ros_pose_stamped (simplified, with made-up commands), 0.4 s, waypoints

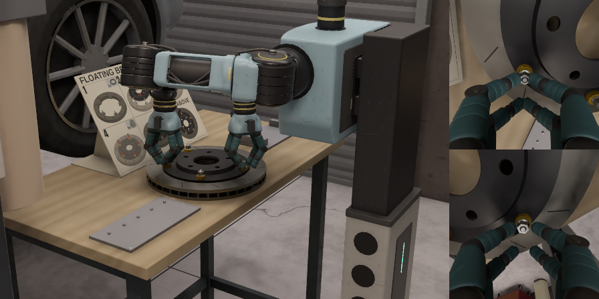R 279 -7 915, -8 7 -99, -60 -80 -1, 18, tips 19 -17 131, 19 17 131, -19 15 130, -19 -15 130. L 473 95 915, -2 10 -99, -97 -23 0, 6, tips 19 12 130, 19 -10 130, -19 -5 127, -19 4 127. Base. Camera -565 1375 1546, 52 -78 -35, -84 -55 0
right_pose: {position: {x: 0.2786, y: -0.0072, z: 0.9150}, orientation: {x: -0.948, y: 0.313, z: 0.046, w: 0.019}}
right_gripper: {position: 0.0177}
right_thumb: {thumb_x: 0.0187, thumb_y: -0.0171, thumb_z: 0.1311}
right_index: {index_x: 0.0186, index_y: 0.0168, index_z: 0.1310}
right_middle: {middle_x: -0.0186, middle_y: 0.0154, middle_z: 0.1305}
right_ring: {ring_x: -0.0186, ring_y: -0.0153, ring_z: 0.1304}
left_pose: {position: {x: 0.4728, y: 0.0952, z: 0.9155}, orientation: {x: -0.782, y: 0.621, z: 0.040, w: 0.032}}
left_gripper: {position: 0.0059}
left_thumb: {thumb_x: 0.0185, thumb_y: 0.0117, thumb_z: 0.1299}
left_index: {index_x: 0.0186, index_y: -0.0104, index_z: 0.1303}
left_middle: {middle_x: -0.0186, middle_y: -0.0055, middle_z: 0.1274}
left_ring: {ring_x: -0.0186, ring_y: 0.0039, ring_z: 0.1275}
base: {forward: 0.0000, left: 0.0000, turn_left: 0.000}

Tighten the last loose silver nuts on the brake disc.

right_pose: {position: {x: 0.2764, y: -0.0237, z: 0.9154}, orientation: {x: -0.983, y: -0.178, z: 0.049, w: -0.008}}
right_gripper: {position: 0.0180}
right_thumb: {thumb_x: 0.0187, thumb_y: -0.0174, thumb_z: 0.1312}
right_index: {index_x: 0.0186, index_y: 0.0170, index_z: 0.1309}
right_middle: {middle_x: -0.0186, middle_y: 0.0157, middle_z: 0.1306}
right_ring: {ring_x: -0.0186, ring_y: -0.0169, ring_z: 0.1313}
left_pose: {position: {x: 0.4885, y: 0.0914, z: 0.9159}, orientation: {x: -0.394, y: 0.918, z: 0.021, w: 0.046}}
left_gripper: {position: 0.0000}
left_thumb: {thumb_x: 0.0181, thumb_y: -0.0162, thumb_z: 0.1133}
left_index: {index_x: 0.0186, index_y: 0.0286, index_z: 0.0999}
left_middle: {middle_x: -0.0186, middle_y: 0.0257, middle_z: 0.1034}
left_ring: {ring_x: -0.0186, ring_y: -0.0271, ring_z: 0.1025}
base: {forward: -0.0004, left: -0.0002, turn_left: 0.000}
